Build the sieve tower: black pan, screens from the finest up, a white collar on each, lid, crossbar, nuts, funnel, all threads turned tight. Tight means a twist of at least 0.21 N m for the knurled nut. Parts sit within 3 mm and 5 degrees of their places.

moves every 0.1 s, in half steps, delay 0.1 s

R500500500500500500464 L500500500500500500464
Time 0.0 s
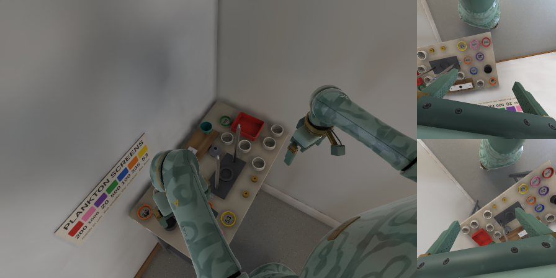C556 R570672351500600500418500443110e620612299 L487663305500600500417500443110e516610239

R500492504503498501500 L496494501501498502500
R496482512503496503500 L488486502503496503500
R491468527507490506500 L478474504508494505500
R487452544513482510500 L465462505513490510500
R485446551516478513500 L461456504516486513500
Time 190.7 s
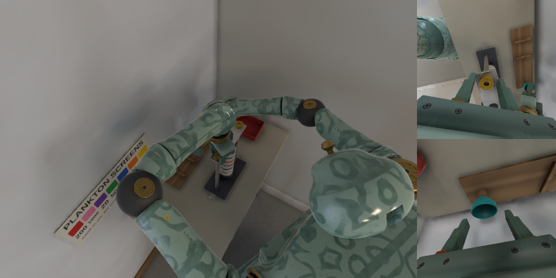C556 R496741429455585527449500414072e583669388 L508693359500600500431500572042e468623300

L501498497500398500500
L501498497502398499500
L502498499501396497500
L500498500499398498500e517478500
L500498500499396498500e509490501
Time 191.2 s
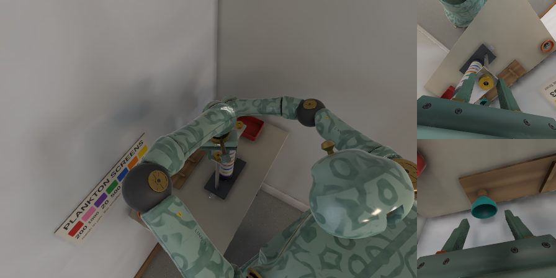C556 R496741429455585527449500414072e583669388 L508693359500600500402500482042e473614299

L502500499500398500500e500500500
L502498499500398500500e497502499
L499498498500404500500e500500500
L499498498500440500500
L502500499502480499500
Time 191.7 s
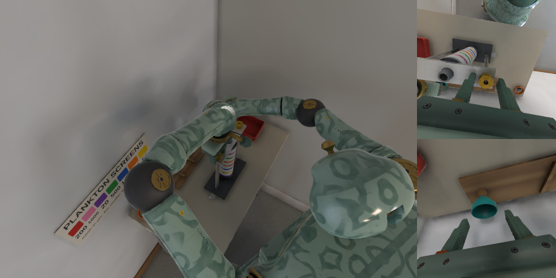C556 R496741429455585527449500414072e583669388 L507693359499600499448499415042e474614299

hold
hold
L499498498500500500477
L500498500
hold
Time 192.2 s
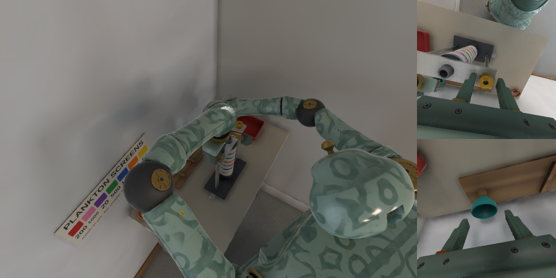C556 R496741429455585527449500414072e583669388 L508693359500600500449500414027e474613299

hold
L499498498500508500500
L499498498500544500500
L499498498500584500500
L499498498501600502500
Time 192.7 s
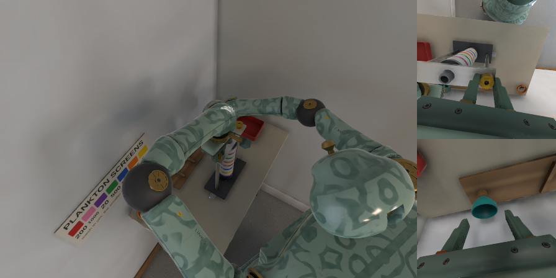C556 R496741429455585527449500414072e583669388 L508693359500600500424500435027e471617300

L499498498501604502500
L499498498499604503500
L499498498499602503500
L499500496500602500500
L499500496500604500500
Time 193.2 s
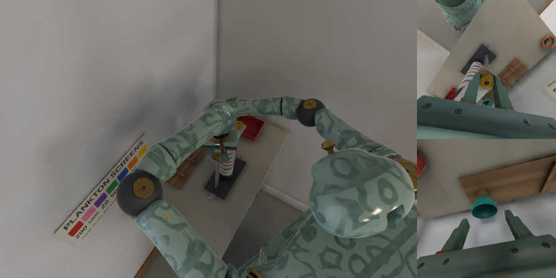C556 R496741429455585527449500414072e583669388 L508693359500600500404500527027e465629301

L499500496501604502500
L499500496501604502500
L499500496499604503500
L499500496499604503500
L499500496501604502504
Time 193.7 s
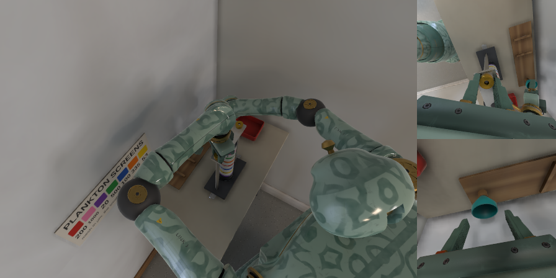C556 R496741430455585527449500414072e583669388 L508693359500600500470500595027e463640302

L499500496500604500500
L499500496500602500500
L499500496501604502500
L499500496501604502500
L499500496500604500500e505546507
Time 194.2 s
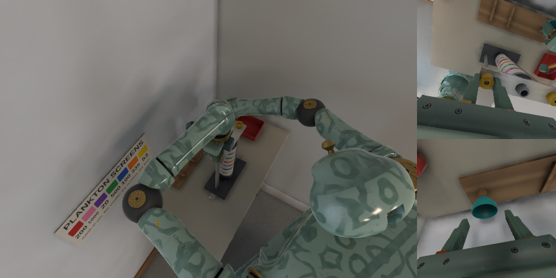C556 R496741430455585527449500414072e583669388 L508693359500600500563500578027e462650304

L500502494500604500500
L500500496502460499500
hold
L499498498500466500500
hold
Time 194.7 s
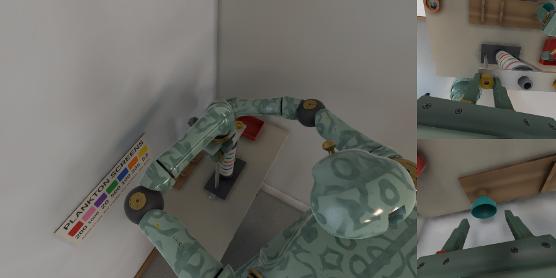C556 R496741429455585527449500414072e583669387 L508693359500600501565499576026e462651304

hold
L499498496498518501500
L499498496498534501500
L499498498500524500500
hold
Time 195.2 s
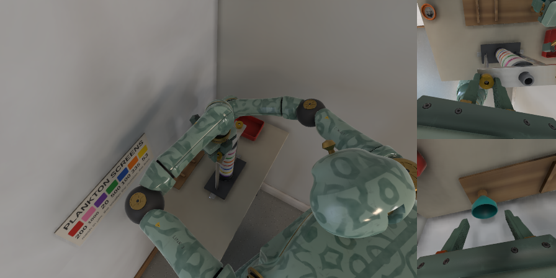C556 R496741429455585527449500414072e583669387 L508693359500600500576500565026e463652304

hold
hold
L499498498501514502500
L499498496501526502500
L499498496500518500500
hold
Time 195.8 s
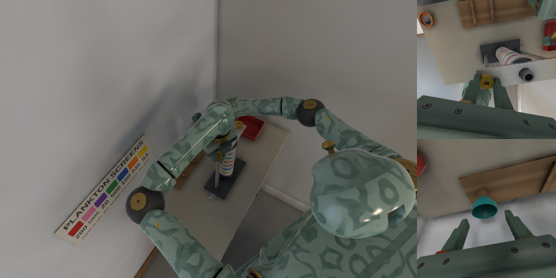C556 R496741430455585527449500414072e583669387 L508693359500600500583500556026e463654304

hold
L499498498500512500500
L499498498500522500500
L499498496501518502500
L499498496501510502515
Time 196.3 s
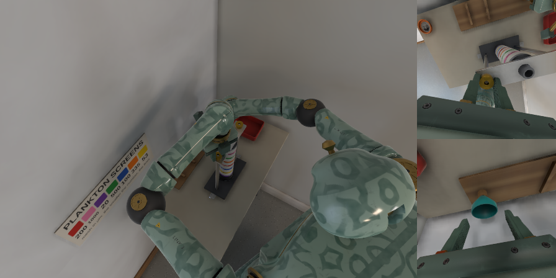C556 R496741429455585527449500414072e583669387 L508693360500600500588500547027e463655304

L499498496500506500500
hold
L501500497
L504498499498494501500
L504492499500458500500
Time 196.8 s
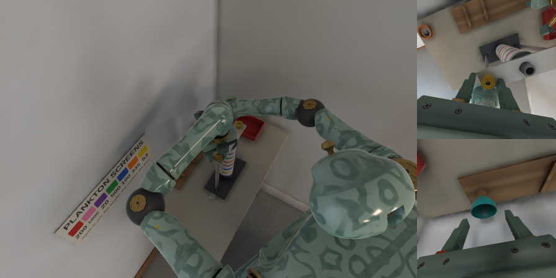C556 R496741429455585527449500414072e583669387 L507693359500600500590500545042e463654304

L502484499500420500500
L500480500500404500500
L502480499500402500500
L502480499501402497500
L502480499501402497500e504456494
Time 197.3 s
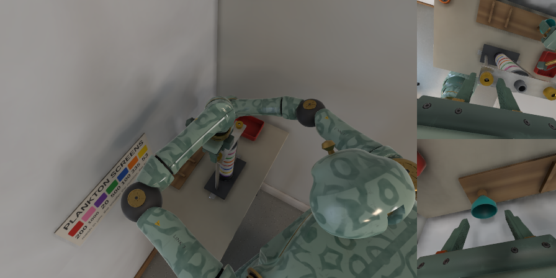C556 R496741429455585527449500414072e583669387 L508689359499600500532500595042e463640302

L501488497499402498500
L502496499499404498500
L500498500500402500500
L500498500500402500500
L502498499499402498500
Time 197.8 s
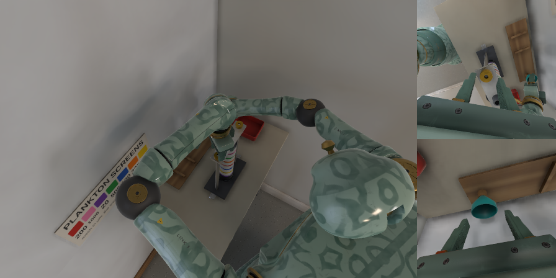C556 R496741429455585527449500414072e583669388 L508687359500600500443500582042e465629301

L502498499499402498500
L501498497500402500500
L501498497502402499500
L502498499501402497500
L500498500499408498500
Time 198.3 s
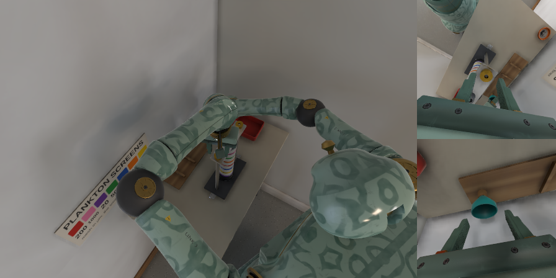C556 R496741429455585527449500414072e583669388 L508687359500600500400500502042e469619299

L500498500499444498500
L500498500500482500500
L501498497500498500500
hold
R500502500
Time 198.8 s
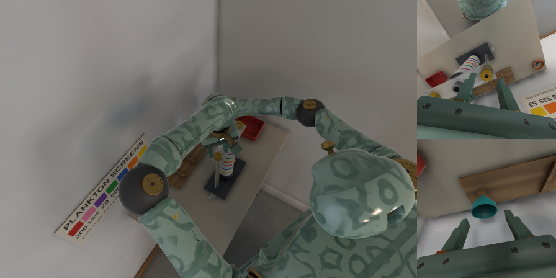C556 R496741429455585527449500414072e583669388 L508687359500600500405500468042e471616298

R501518502
R499534503
R498534501 L500500500
R500524500
R502512499
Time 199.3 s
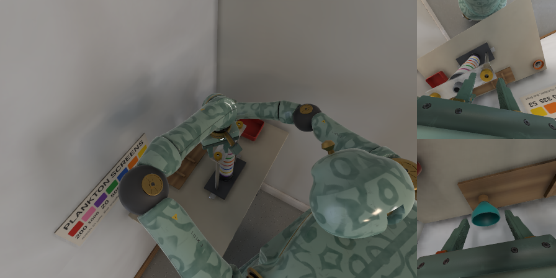C556 R496748430455585527449500414072e581674385 L508687359500600500405500468042e471616299

R500506500
R499502498
hold
hold
R502498499500500500478
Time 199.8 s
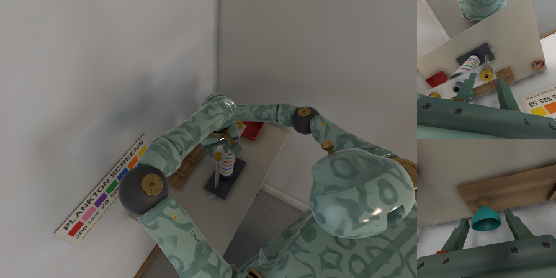C556 R496749430455585527449500414072e580675384 L508687359500600500405500468042e471616299

hold
hold
hold
R500496500 L501496497
R500484500 L502486499
R499466498 L502474499
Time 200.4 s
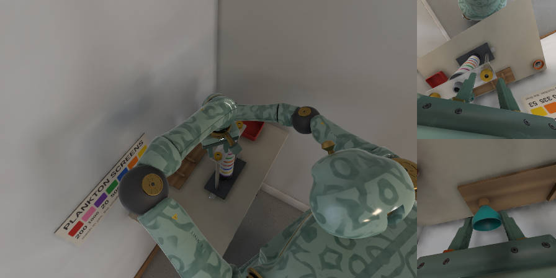C556 R496749430455585527449500414055e581674385 L508686359500600500405500468042e471615298

R503442497 L501466497
R506422493500498500500 L499468492
R512412482500492500500e538436530 L492488479
R519406471500488500500 L486510465
R522408463499484498500 L479528446
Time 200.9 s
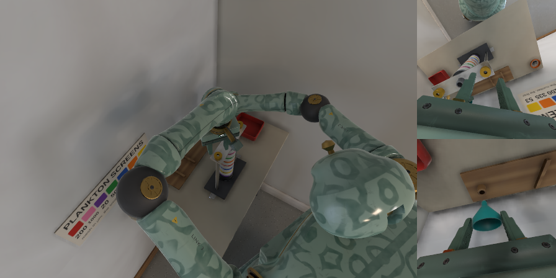C556 R497730427454585526452500412055e590660392 L507681356500600500405500468042e469613294

R523408459498480501500 L473538431
R525410458498480501500 L468540424
R524412456499482498500 L468536424
R524412452499486498500e540444504 L469538426
R525414447500492500500e539440500 L472538434
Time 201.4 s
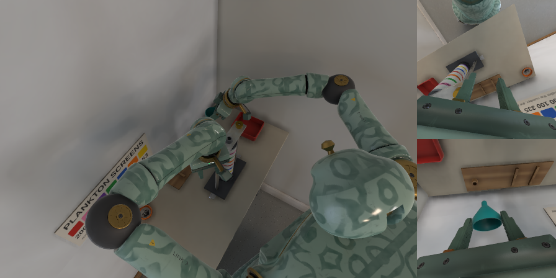C556 R504705417450585518467500406055e603645395 L499691338500600500405500468042e456617279

R526418445500500500500 L480532450
R526422440497508499500 L490522469
R525428432497514499500 L497510486
R523434427499518498500 L499502496500500500500
R519444417499520498500
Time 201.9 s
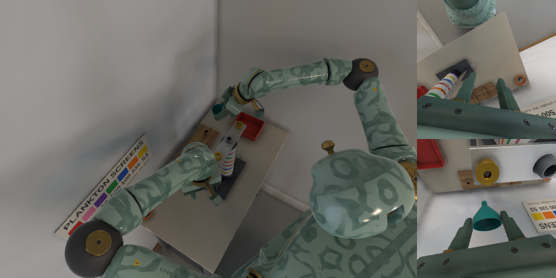C556 R510684400451585521461500408055e609629393 L495698328500600500405500468042e452620273

R517454412500518500500
R517468418500514500500
R519478428497510499500
R520488447497506499500
R518496463e503474486
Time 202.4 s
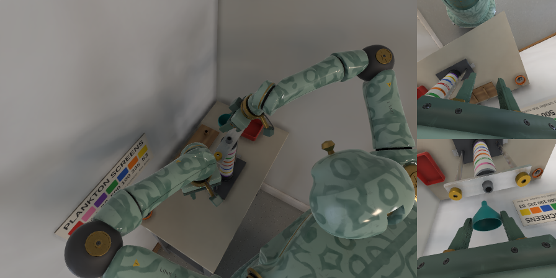C556 R515674379454585527449500414055e608616387 L495698328500600500405500468042e452620273

R510500481e501484491
R503498492e499498498
hold
R500500500
hold
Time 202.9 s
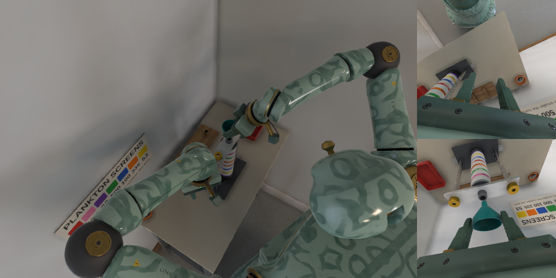C556 R517674376455585527449500414055e609615386 L495698328500600500405500468042e452620273

R500500500
R501502502
R501508502
R500516500
R500526500
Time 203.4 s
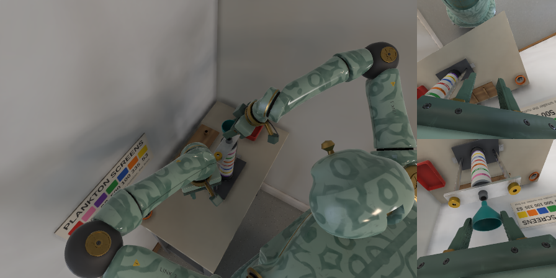C556 R517676376455585527449500414055e608616387 L495698328500600500405500468042e452620273

R500530500
R500526500
R502520499
hold
hold
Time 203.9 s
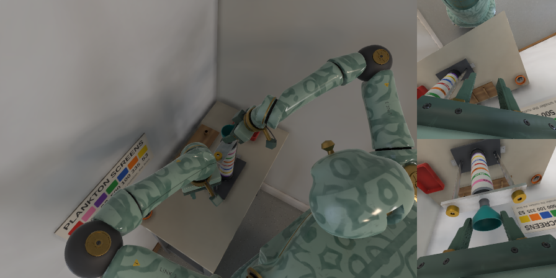C556 R517683377455585527449500414055e607619388 L495698328500600500405500468042e452620273

R499500498
hold
R500500500500500500515
hold
R502498499
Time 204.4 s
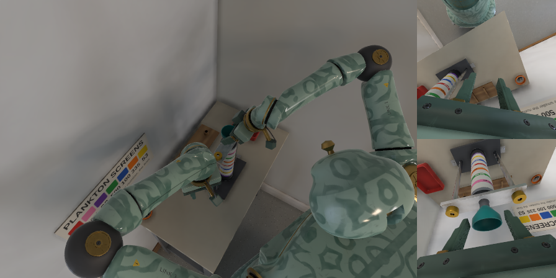C556 R517683377455585527449500414070e607619388 L495698328500600500405500468042e452620273

hold
R499496498
R497482499
R496464501
R495434504
R497412508
